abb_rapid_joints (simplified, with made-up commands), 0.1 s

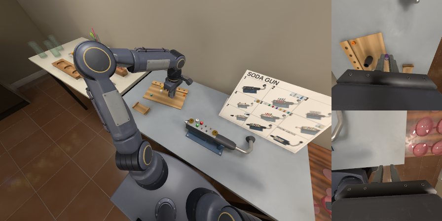R joints -11 -15 -33 108 -27 78 -17, 267 -420 182, 0 0 -100, -1 -100 0, 20. L joints 26 21 37 97 -34 73 -76, 447 254 130, 0 1 -100, -99 13 1, 13. Torso joints 496. Base. Head 33 54. Camera 33 39 620, 49 31 -81, 54 -84 0
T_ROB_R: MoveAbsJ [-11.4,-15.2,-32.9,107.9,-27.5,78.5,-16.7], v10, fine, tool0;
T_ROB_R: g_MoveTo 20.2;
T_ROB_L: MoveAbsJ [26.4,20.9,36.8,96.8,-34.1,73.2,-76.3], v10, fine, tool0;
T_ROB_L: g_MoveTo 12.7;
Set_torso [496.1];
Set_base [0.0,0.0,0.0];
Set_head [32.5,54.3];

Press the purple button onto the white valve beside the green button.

T_ROB_L: MoveAbsJ [21.9,19.2,38.9,100.7,-32.6,73.2,-72.2], v300, fine, tool0;
T_ROB_L: g_MoveTo 0.4;
Set_base [-0.2,0.0,0.0];
